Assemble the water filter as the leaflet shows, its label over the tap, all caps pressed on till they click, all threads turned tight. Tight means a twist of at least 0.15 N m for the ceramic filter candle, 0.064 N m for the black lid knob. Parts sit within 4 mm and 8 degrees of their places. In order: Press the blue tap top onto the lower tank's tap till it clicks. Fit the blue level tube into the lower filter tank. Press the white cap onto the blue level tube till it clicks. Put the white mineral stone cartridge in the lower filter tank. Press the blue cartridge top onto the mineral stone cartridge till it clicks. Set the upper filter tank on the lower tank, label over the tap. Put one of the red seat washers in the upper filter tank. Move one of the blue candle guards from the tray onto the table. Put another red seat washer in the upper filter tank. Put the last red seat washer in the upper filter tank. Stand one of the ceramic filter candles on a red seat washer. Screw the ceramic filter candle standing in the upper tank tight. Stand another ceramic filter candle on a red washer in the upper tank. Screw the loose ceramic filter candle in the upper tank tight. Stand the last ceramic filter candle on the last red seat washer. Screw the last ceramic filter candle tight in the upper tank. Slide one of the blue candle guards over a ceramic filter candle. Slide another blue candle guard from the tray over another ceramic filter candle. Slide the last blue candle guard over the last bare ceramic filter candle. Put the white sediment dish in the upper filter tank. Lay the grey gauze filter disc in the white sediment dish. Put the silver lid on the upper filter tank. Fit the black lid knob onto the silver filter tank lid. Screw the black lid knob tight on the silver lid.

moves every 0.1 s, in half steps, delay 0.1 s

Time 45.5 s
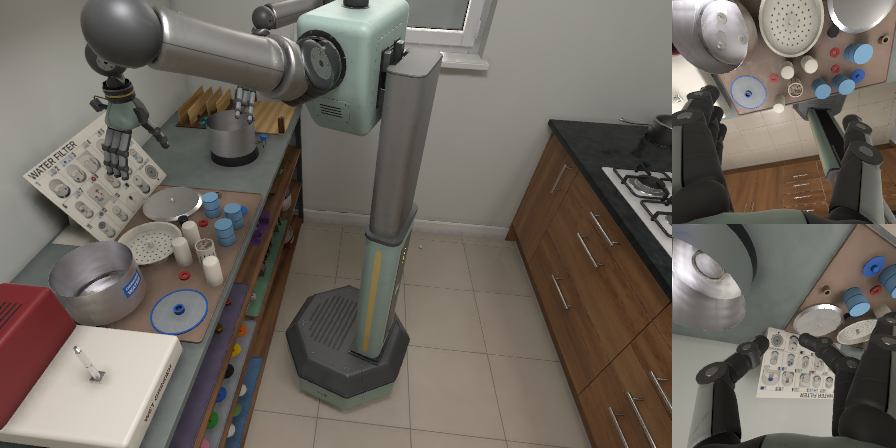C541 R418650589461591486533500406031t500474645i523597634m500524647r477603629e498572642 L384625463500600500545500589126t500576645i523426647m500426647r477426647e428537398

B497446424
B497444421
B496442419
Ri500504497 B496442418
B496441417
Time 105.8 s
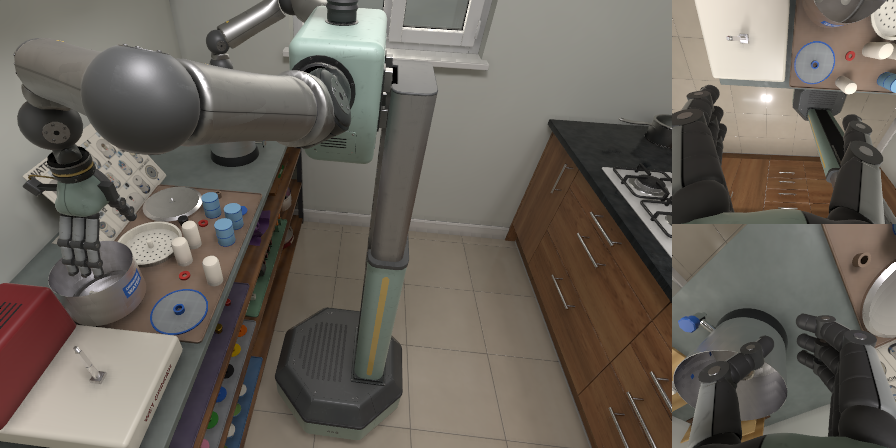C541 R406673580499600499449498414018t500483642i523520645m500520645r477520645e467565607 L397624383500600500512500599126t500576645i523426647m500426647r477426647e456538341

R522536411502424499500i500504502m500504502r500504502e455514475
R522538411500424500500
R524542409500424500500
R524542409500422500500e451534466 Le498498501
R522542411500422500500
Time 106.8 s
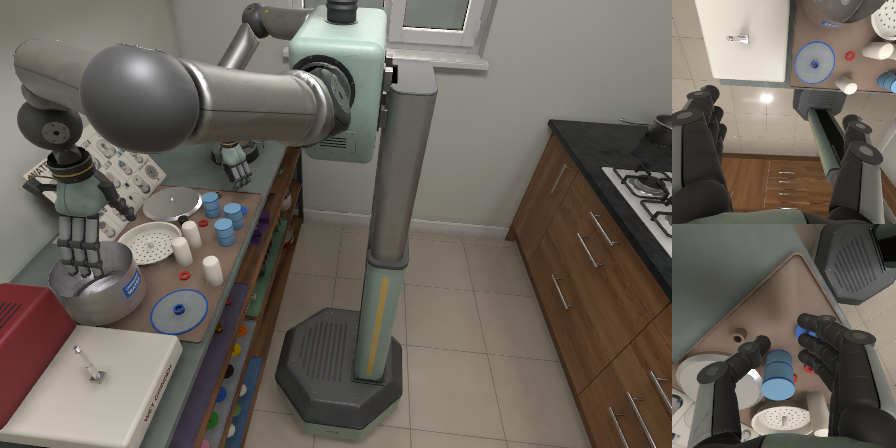C541 R418696531501600501581499441029t500476645i523523646m500523647r477523646e441578586 L397625383500600500512500599126t500576645i523426647m500426647r477426647e456537341

R515524445500452503500
R512516465498470501500
R507508483498482501500
R505502497500494500500
hold
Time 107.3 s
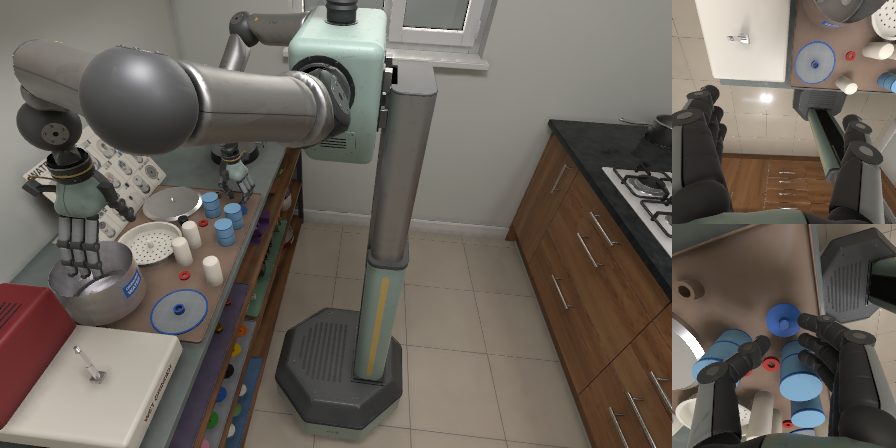C541 R420701519500600500596500472029t500476645i523523646m500523647r477523646e433581575 L397625383500600500512500599126t500576645i523426647m500426647r477426647e456537341

hold
hold
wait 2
R501500504
hold
hold
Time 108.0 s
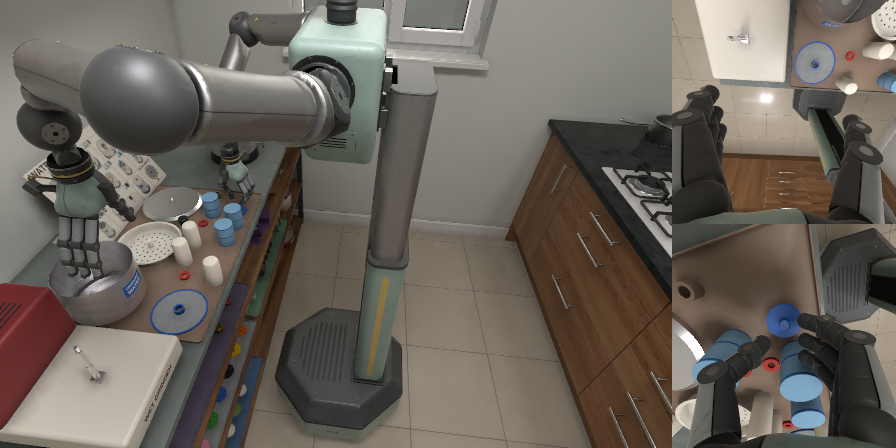C541 R420701520500600501596500471029t500476645i523523646m500523647r477523646e433581575 L397625383500600500512500599126t500576645i523426647m500426647r477426647e456537341

R503498500
hold
R503502500
R502518499
R503536498e504538495
R503542498e509548499
R503540500e508540497
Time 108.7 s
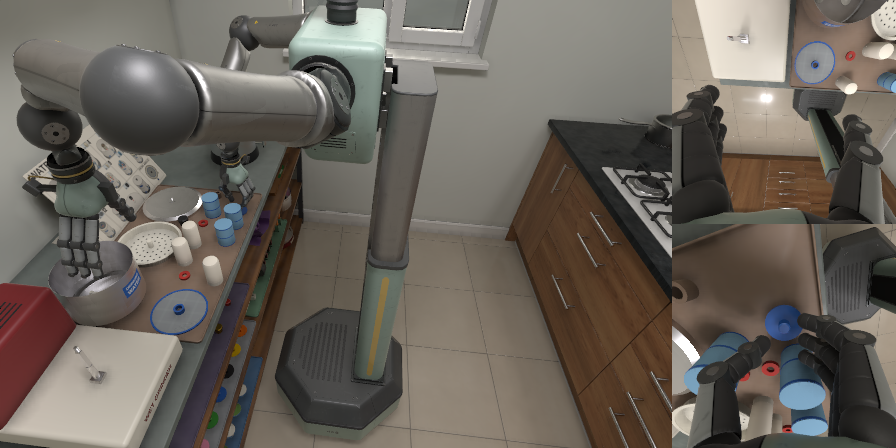C541 R420705519500600501596500471029t500476645i523523646m500523647r477523647e433585574 L397625383500600500512500599126t500576645i523426647m500426647r477426647e456537341

R503528500
R503516500
hold
hold
Rt500501500i500499500m500498500r500498500
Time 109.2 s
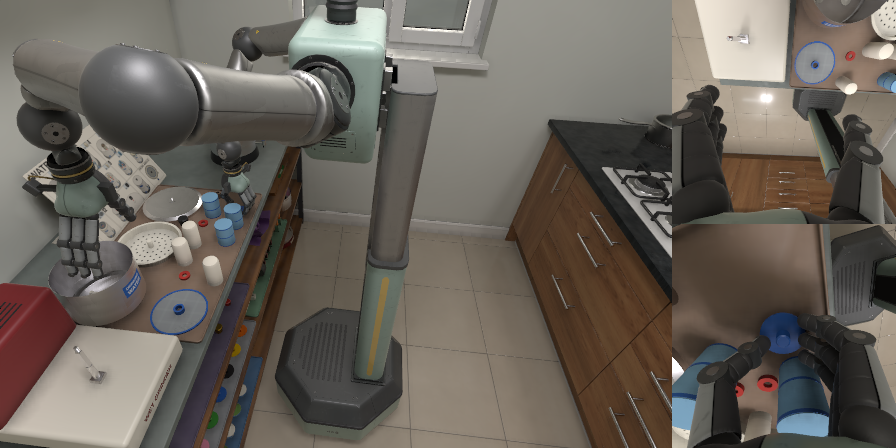C541 R420712519500600501596500471029t500476645i523523646m500523647r477523646e434591573 L397625383500600500512500599126t500576645i523426647m500426647r477426647e456537341

Rt500504500i500495500m500494500r500495500
Rt500508500i500492500m500491500r500492500
Rt500510500i500489500m500490500r500490500
Rt500507498i500496499m500496499r500496499
Rt500518492i500491496m500490496r500490496
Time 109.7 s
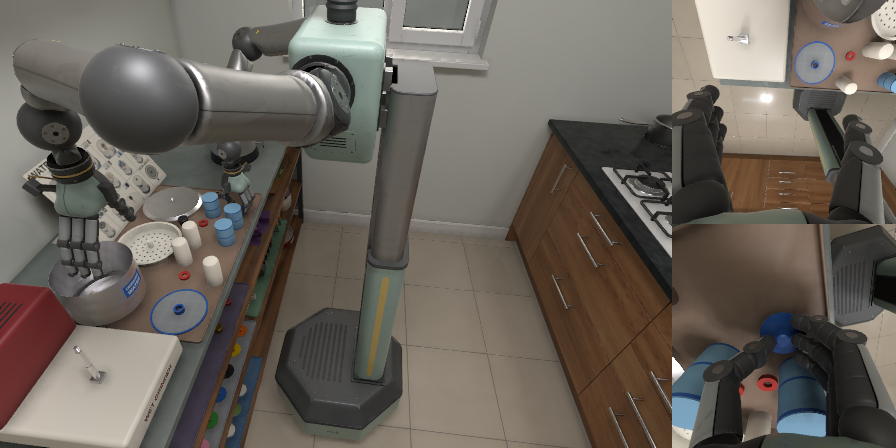C541 R420712519500600501596500471014t500483645i523515647m500515647r477515647e434591573 L397625383500600500512500599126t500576645i523426647m500426647r477426647e456537341

Rt500527485i500486494m500484493r500486494
Rt500527484i500486494m500481492r500485494
Rt500523487m500478491
Rt500520489i500495498m500474489
Rt500518491m500472489r500498500
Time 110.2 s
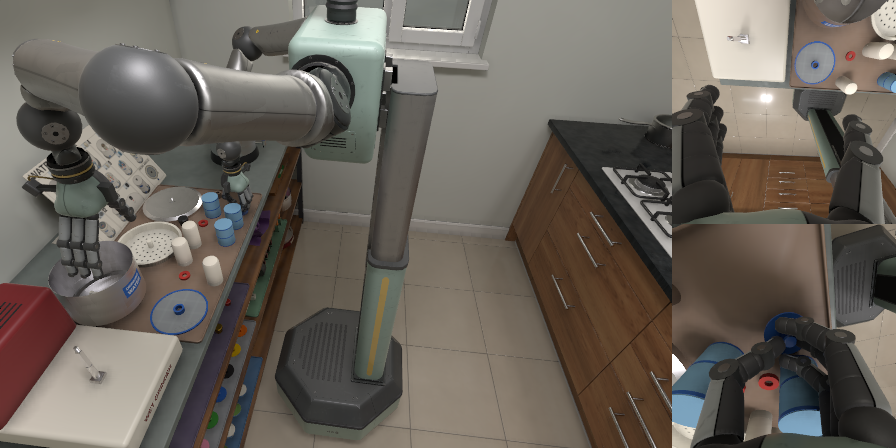C541 R420712519500600501596500471008t500493640i523500640m500519647r477499640e434591573 L397625383500600500512500599126t500576645i523426647m500426647r477426647e456537341

hold
Rt500517492i500500501
Rt500515493i500501502m500473489r500501501
R506490501t500513494i500502502m500474489r500502501
R506474501t500511496i500503502m500479493r500503502
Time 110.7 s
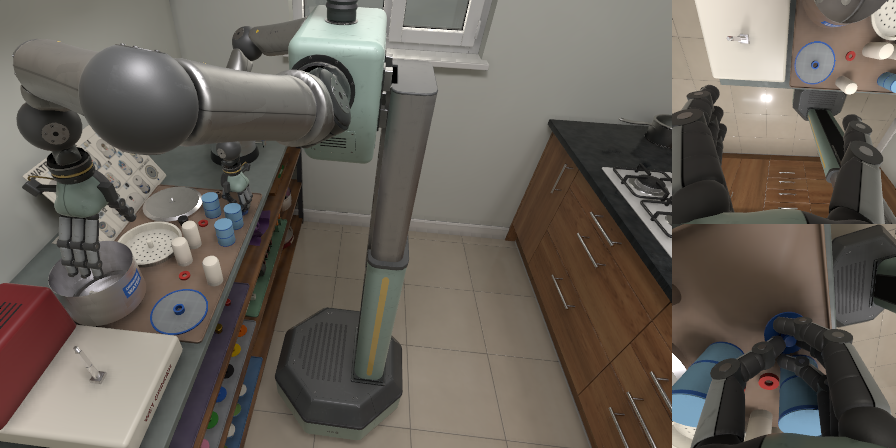C541 R420711519500600501596500471008t500492642i523499641m500519648r477498641e434591573 L397625383500600500512500599126t500576645i523426647m500426647r477426647e456537341

R502444503t500508497i500503502m500481493r500504502
R502416503t500505498i500504502m500482494r500504502
R501394502t500503499i500504502m500483494r500505502e500432517
R501382504t500501500i500505502m500485495r500505502e503422518
R500388514500504500500t500501500i500505501m500486495r500505502e512428528
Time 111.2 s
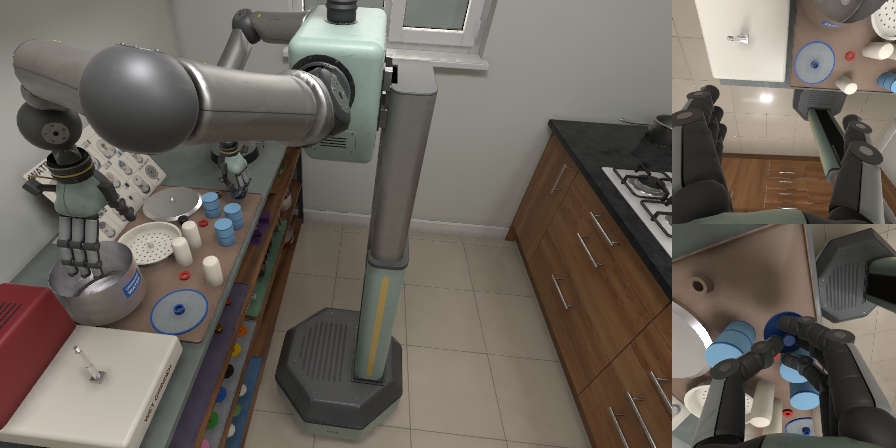C541 R420691519500600500596500471010t500490643i523504644m500518648r477504643e434580578 L397625383500600500512500599126t500576645i523426647m500426647r477426647e456537341

R495400528500508500500t500501499i500504501m500488495e524436534
R490422549502514499500t500501499m500488495
R486440566500520497500t500505498i500500501m500485495r500499500
R482460586499526498500t500510497i500497500m500485495r500497500
R478478601500532500500t500514494i500495498m500484494r500495498
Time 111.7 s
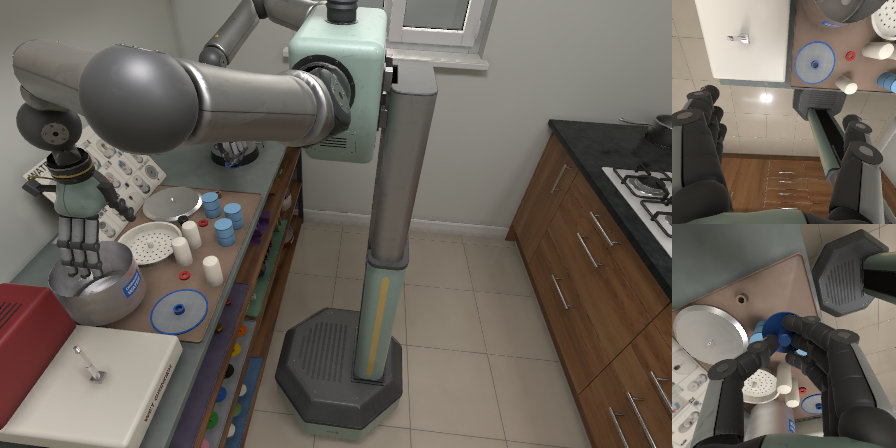C541 R417668531500600500591500459011t500486645i523508645m500514647r477507645e443564589 L397625383500600500512500599126t500576645i523426647m500426647r477426647e456537341

R474490616500536500500i500496498
R474500622500538500500t500509497i500499500m500487495r500499500e558498544
R473502625503538500500t500502500i500504502m500490497r500504502
R472500623503538500500t500501500i500505502m500491497r500506502
R473502625500540500500m500492498r500505502
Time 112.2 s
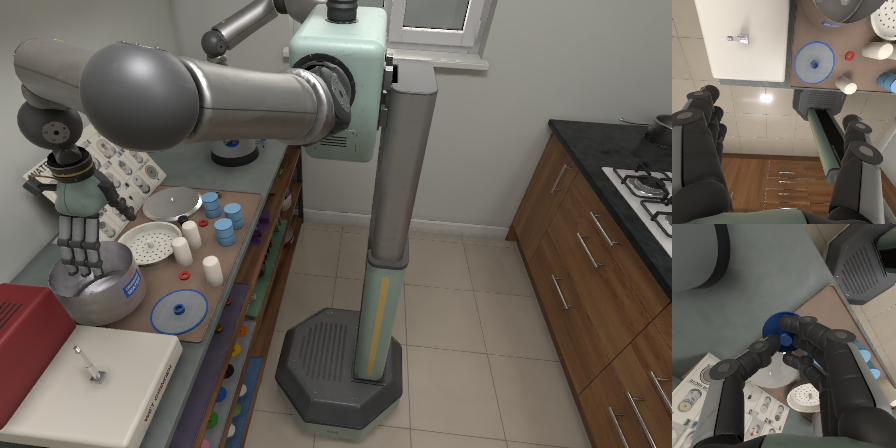C541 R410667563500600500572500430011t500487645i523506645m500515648r477505645e460563603 L397624383500600500512500599126t500576645i523426647m500426647r477426647e456537341

R475502623500540500500t500502499i500503501
R473502625503540500500
R472502620501538502500e503502500
R472502620501538502500e496500498
R473502617503538500500
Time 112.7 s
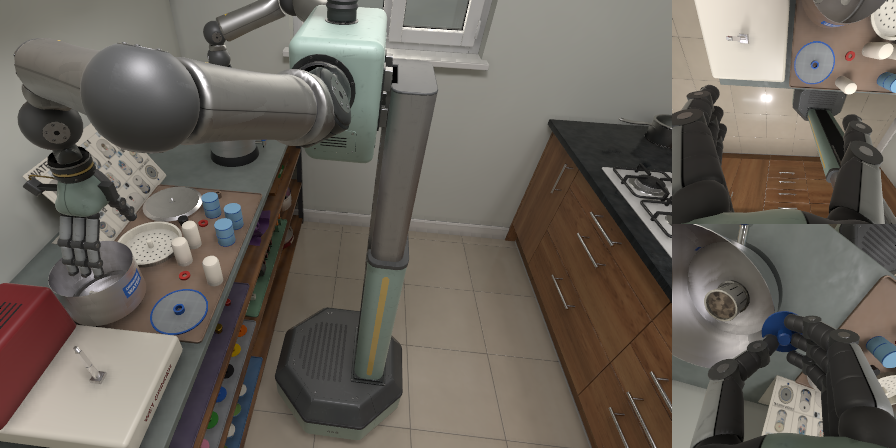C541 R402668597501600500541500409011t500485645i523510646m500514648r477509646e468565608 L397625383500600500512500599126t500576645i523426647m500426647r477426647e456537341

R475512606500534500500
R480526590500528500500
R489546554503518500500
R498558518
R503538500t500504499m500492497
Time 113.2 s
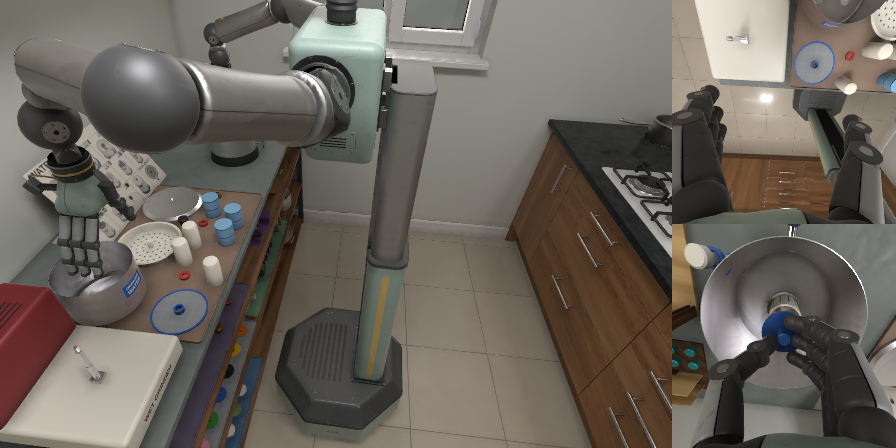C541 R396676621501600500516500401011t500485645i523510646m500514648r477509646e461570604 L397625383500600500512500599126t500576645i523426647m500426647r477426647e456538341

R503512498501500502500
Rm500493497
hold
hold
hold
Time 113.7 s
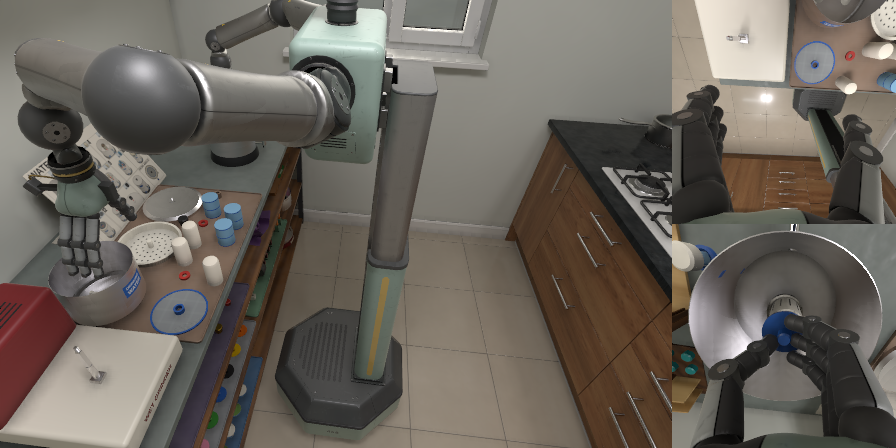C541 R397679621501600501516500401011t500485646i523510646m500514648r477509646e460573604 L397624383500600500512500599126t500576645i523426647m500426647r477426647e456538341

R500498497
R500498497
hold
hold
R502504496504500502500
R499512496505500504500
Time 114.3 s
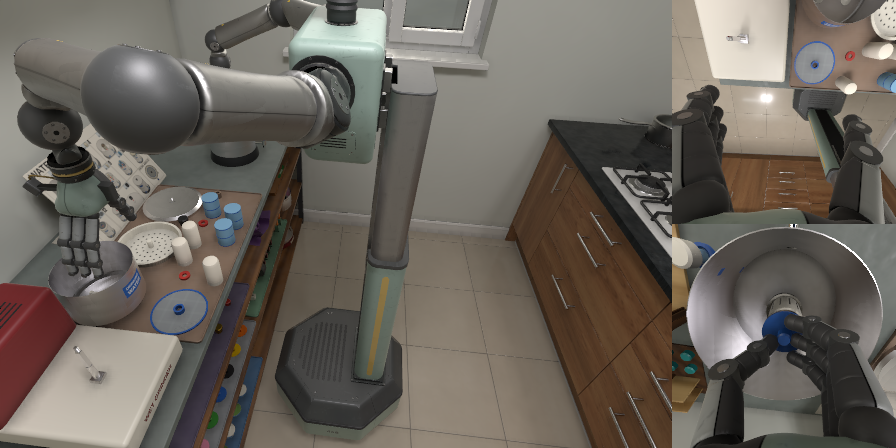C541 R396679620501600501516500401011t500485646i523510646m500514647r477509646e460573604 L397625383500600500512500599126t500576645i523426647m500426647r477426647e456538341

R498520497508500504500
R499524496508500504500
R499522496
R502518499
R502514499
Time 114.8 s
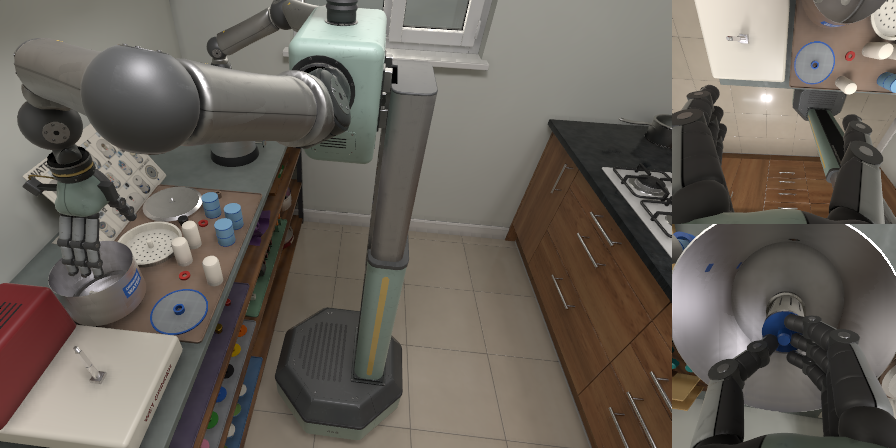C541 R395685620498600506516506402011t500485646i523510646m500514647r477509646e460575604 L397625383500600500512500599126t500576645i523426647m500426647r477426647e456538341

R502512499
R503514500
R503512500
R503512500t500507498i500499500m500494499r500499500
Rt500509497m500493499
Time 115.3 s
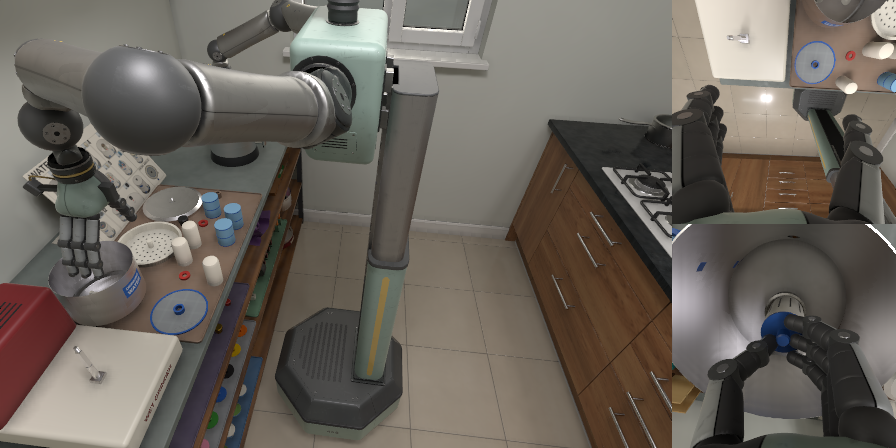C541 R395687619497600506516506402011t500484646i523509646m500513646r477509646e459577603 L397625383500600500512500599126t500576645i523426647m500426647r477426647e456538341

Rt500510496i500498500r500498499
hold
Ri500499499
R506510501t500509497
R506506501
R503500500
R504494499t500510496
R504492499
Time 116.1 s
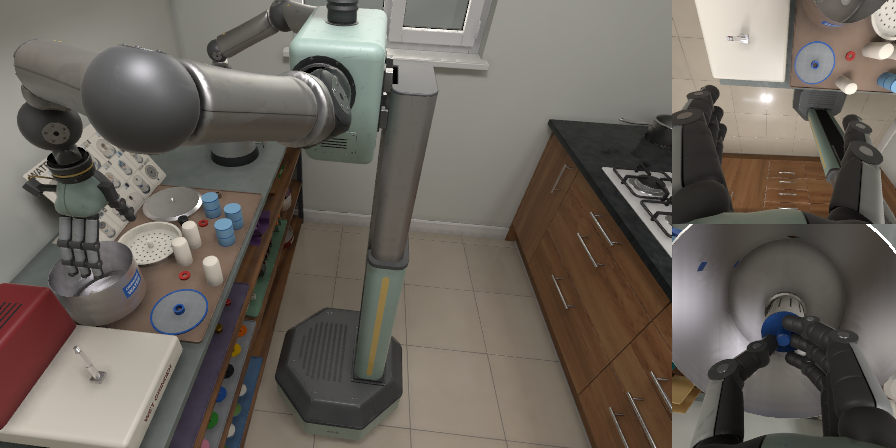C541 R395686620498600506516506402011t500485645i523508645m500514647r477507645e460576603 L397625383500600500512500599126t500576645i523426647m500426647r477426647e456538341

R503492500t500508497
R503492500t500506497
Rt500503499i500502501m500493498r500502501
hold
hold
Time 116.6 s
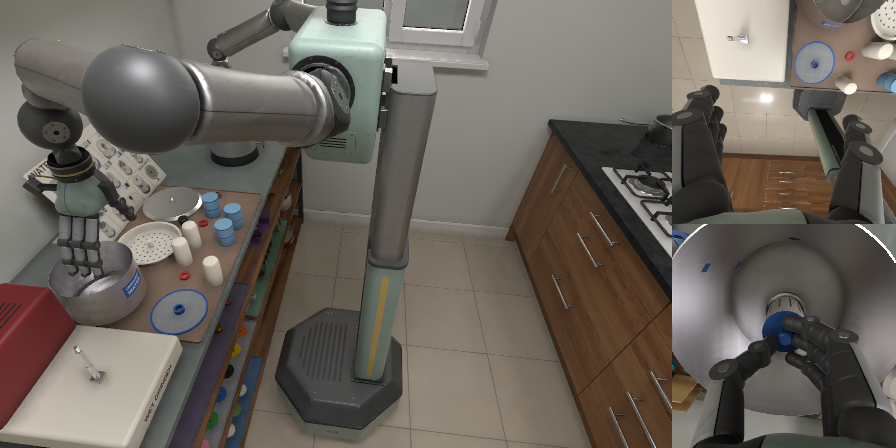C541 R395686620498600506516506402011t500486645i523508645m500515648r477507645e460576604 L397624383500600500512500599126t500576645i523426647m500426647r477426647e456538341

R502490499
R502484499e490486497
R503494498t500503499m500494498r500501500e489494495
R502510496i500501500
R503520498t500502499
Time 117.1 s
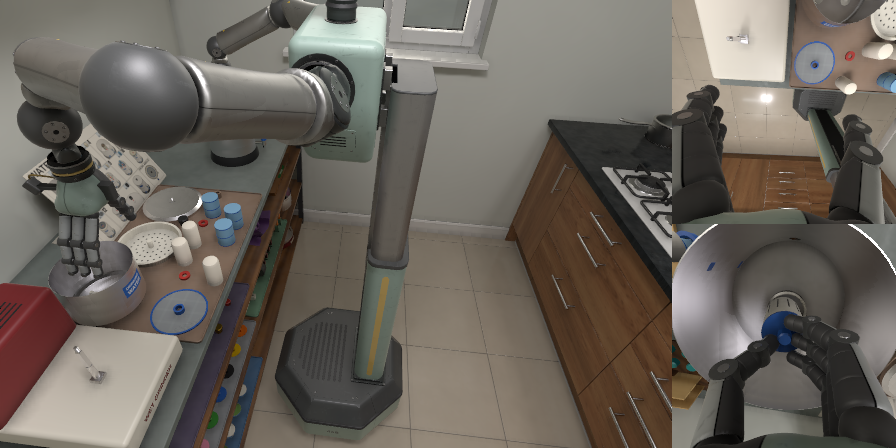C541 R395684620497600506516506402011t500486645i523509646m500515648r477509646e460574604 L397624383500600500512500599126t500576645i523426647m500426647r477426647e456537341

R502518499
R504516499t500504498
R504518499t500508497i500499500r500499500
Rt500512495i500498499m500496499r500498499
R503518500t500515494i500496499m500492498r500496498
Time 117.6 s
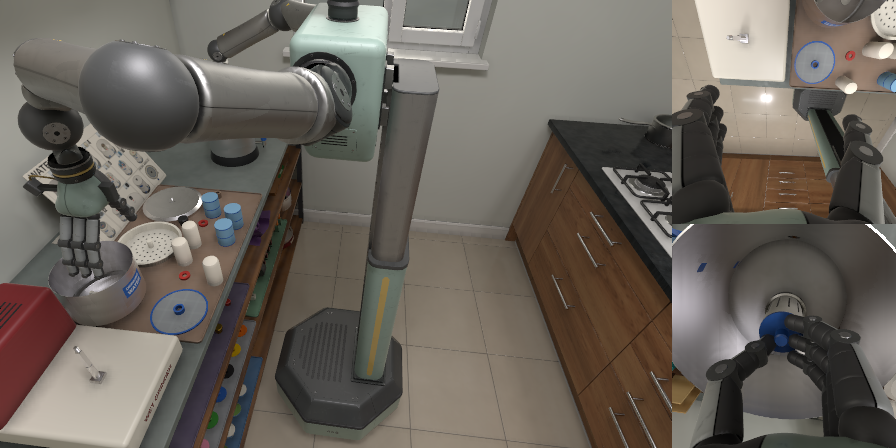C541 R395687620497600506516507402012t500483646i523510646m500512646r477510646e459576603 L397624383500600500512500599126t500576645i523426647m500426647r477426647e456537341

Rt500519492i500494498m500490497r500494497
Rt500521491i500493498m500489497r500493497
Rt500523490i500494498m500488497r500494498
R505512497t500522490
R505508497t500520491i500499499m500488497r500499500
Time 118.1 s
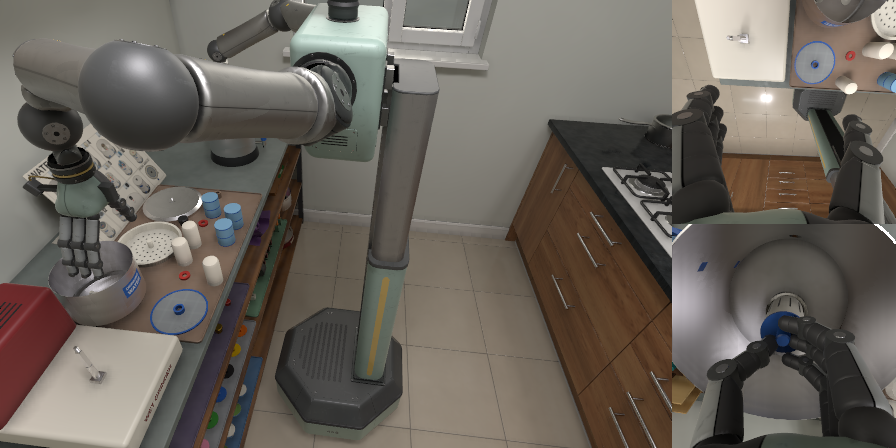C541 R395687620497600506516507401009t500485645i523503644m500512646r477502643e459576602 L397625383500600500512500599126t500576645i523426647m500426647r477426647e455537341

R506504498t500516493i500502500m500489497r500502501
R504498499t500512495i500504502m500490498r500503502
R504494499t500510496i500504502m500490498r500504502
R504492499t500507497i500504502m500491498r500504502
Rt500503499i500505502m500492498r500505502
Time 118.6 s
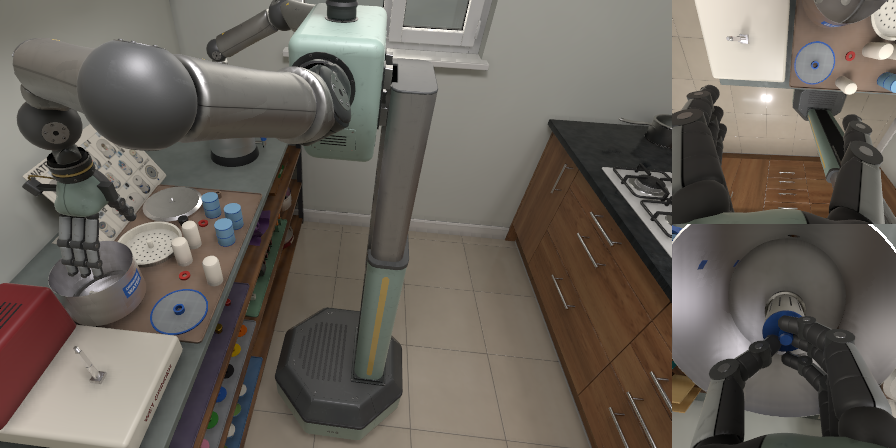C541 R395686619498600506516506402010t500488644i523504644m500515647r477503644e459575603 L397625383500600500512500599126t500576645i523426647m500426647r477426647e456537341

R504494499t500501500m500492498r500505502
hold
Rr500502500
Ri500502500
R502496499t500502499m500494498r500501500
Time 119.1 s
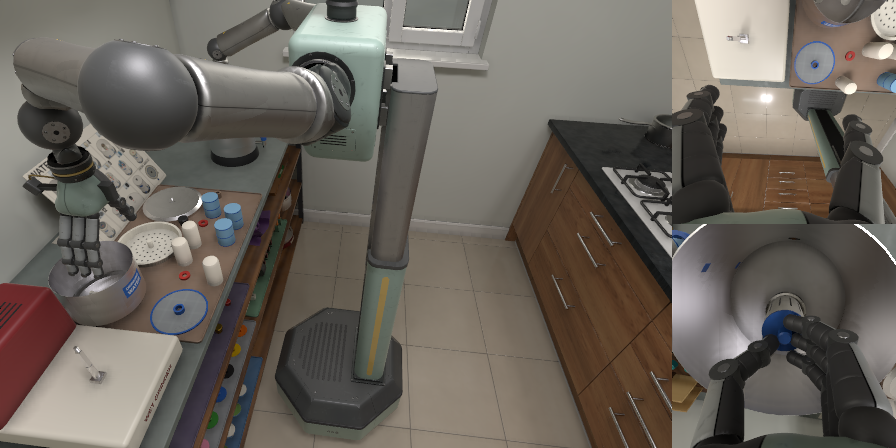C541 R395686620498600506516506402011t500486646i523509646m500514648r477509646e460575603 L397624383500600500512500599126t500576645i523426647m500426647r477426647e456537341

R502490499
R502488499m500495498
R503496498m500494498
R503504498t500504498
R502510499t500505498i500499500
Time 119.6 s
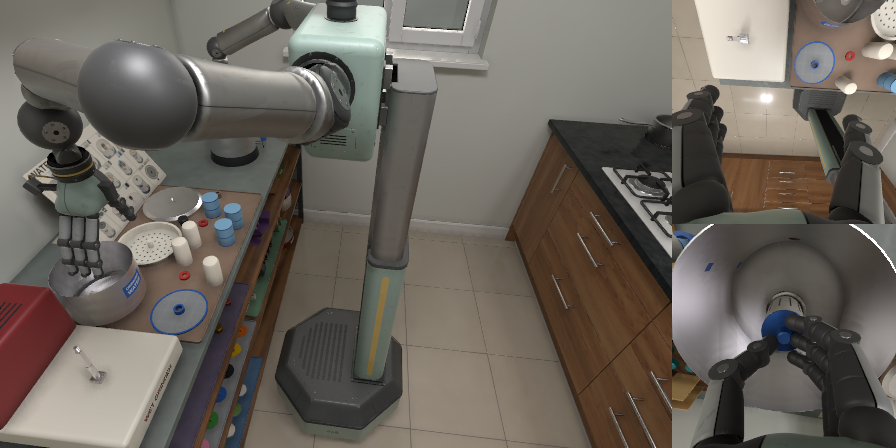C541 R395685620498600506516506402011t500485646i523510646m500514648r477510646e460575604 L397624383500600500512500599126t500576645i523426647m500426647r477426647e456537341

R502514499
R503516498m500493497r500499500
R506520498t500507498i500499500
R504522499t500510496i500498499m500494498r500497499
R504522499t500514495i500497499m500493499r500496499
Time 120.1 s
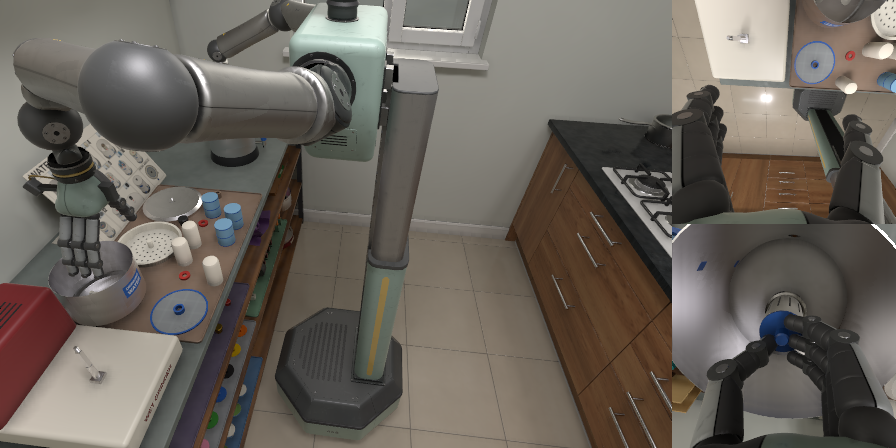C541 R395687620497600506516507402010t500484646i523509646m500512646r477509646e459576603 L397624383500600500512500599126t500576645i523426647m500426647r477426647e456537341

Rt500515494i500496499m500493498r500496498
Rt500516493i500496499m500492498r500496498
Rt500516494r500498499
hold
Rt500517493i500499499m500491498r500499499
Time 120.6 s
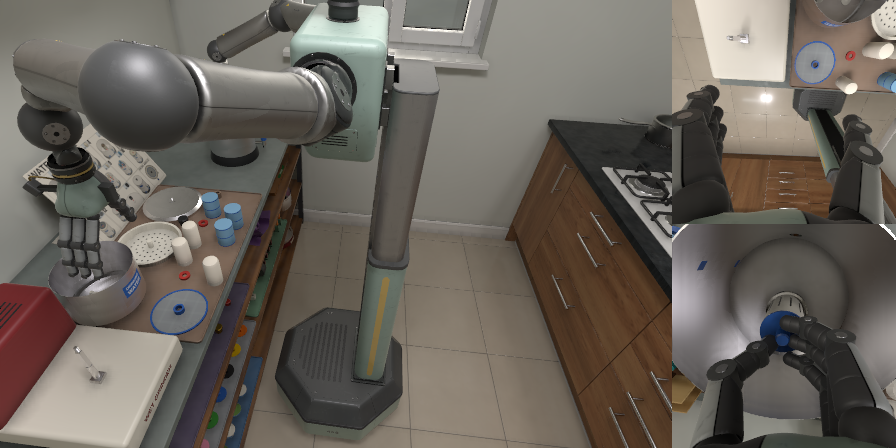C541 R395687620497600506516507402009t500485645i523505644m500512645r477504644e459577602 L397625383500600500512500599126t500576645i523426647m500426647r477426647e455537341

R508514497
R508508497
R506502498
R506496498t500514494r500500501
R506492498
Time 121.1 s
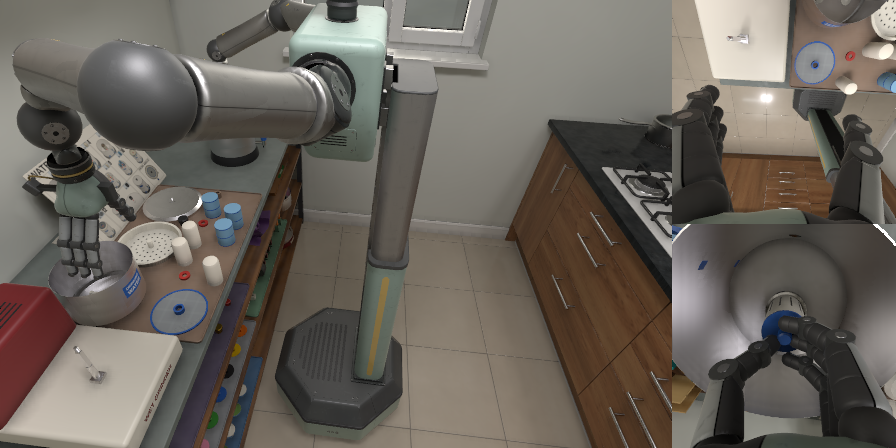C541 R395686620498600506516506402009t500488644i523504643m500514647r477503643e459576603 L397625383500600500512500599126t500576645i523426647m500426647r477426647e455537341

R504490499t500509496i500502501m500489497r500502501
Rt500507497i500503501m500490497r500502501
Rt500504498i500504502m500490497r500503501
Rt500503499m500491497r500503501
Rt500503499r500503501
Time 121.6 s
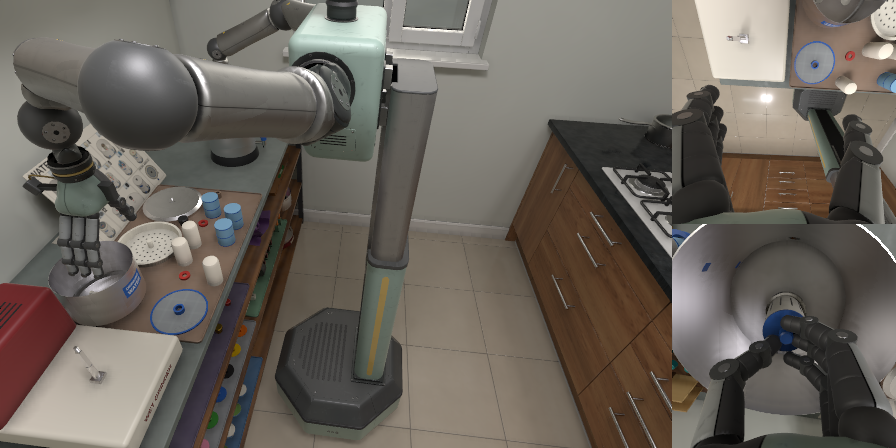C541 R395685620498600506516506402010t500488644i523507645m500515648r477506645e460575603 L397624383500600500512500599126t500576645i523426647m500426647r477426647e456537341

R503494498t500503499i500502501
R503490498
R502488499t500503499
R502498499r500501500
R502508499t500503499i500501500
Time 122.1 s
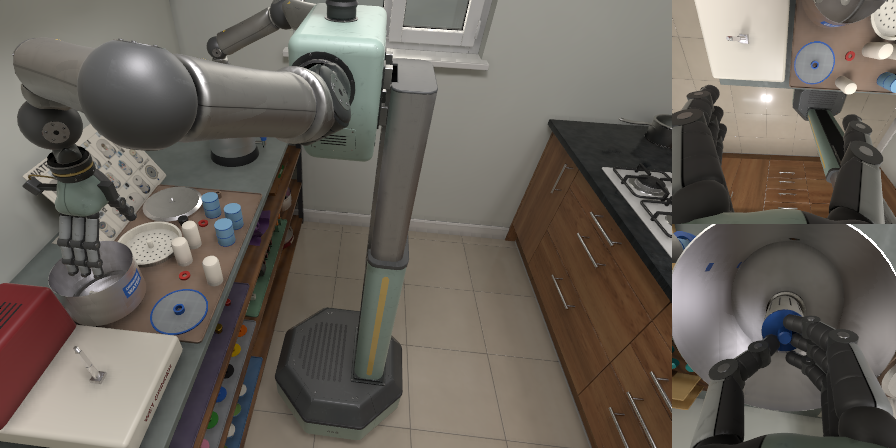C541 R395684620497600506516506402010t500486645i523509646m500514648r477508646e461575604 L397624383500600500512500599126t500576645i523426647m500426647r477426647e456537341

R502514499t500503499m500493498
R503516498
R504518499
R504522499t500507498i500499500m500494498
R504526499t500510496m500494498r500498499
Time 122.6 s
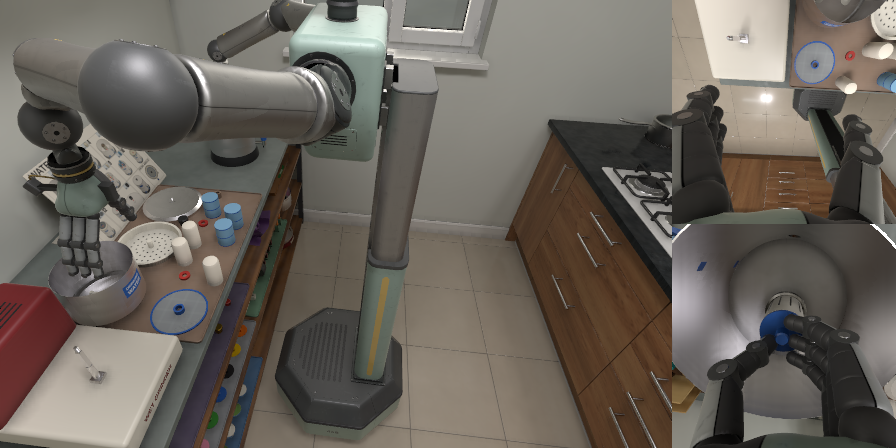C541 R395687620497600506516507402010t500484646i523509646m500512646r477509646e460576603 L397624383500600500512500599126t500576645i523426647m500426647r477426647e456537341

R504528499t500513495i500497499m500493499r500497499
Rt500514494i500497499
Rt500517493i500496499m500492498r500496499
Rt500517493m500491498
hold
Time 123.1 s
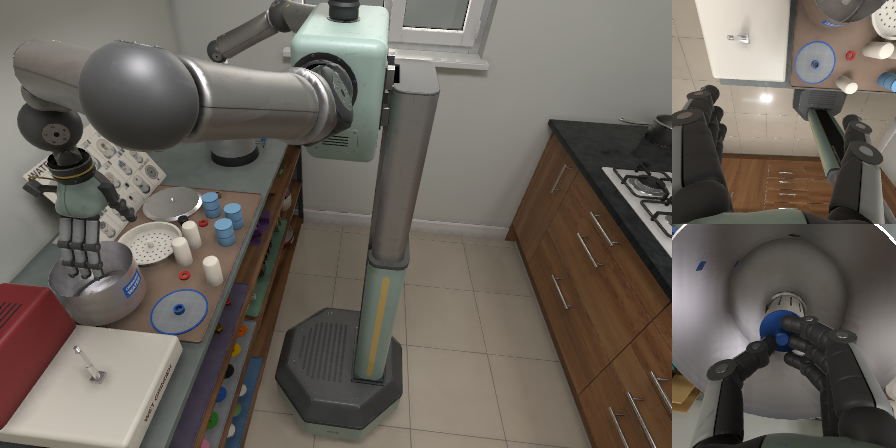C541 R395687620497600507516507402009t500485645i523506645m500511645r477505644e459577602 L397625383500600500512500599126t500576645i523426647m500426647r477426647e455536341

hold
R506522498
R506518498
R506510498
R506504498
R506498498t500514494m500491498r500501500
